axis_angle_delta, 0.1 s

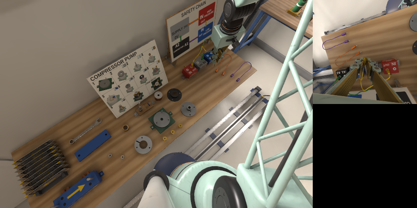R 739 147 150, 13 -8 -99, -64 75 -15, 12. Base. Camera 33 234 840, 37 17 -92, 41 -91 0

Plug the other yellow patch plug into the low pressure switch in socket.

position: 2.9 1.1 0.2; rotation: 0.65 -0.73 0.20 10.2; gripper: 0.0
base: 0.0 0.0 0.0
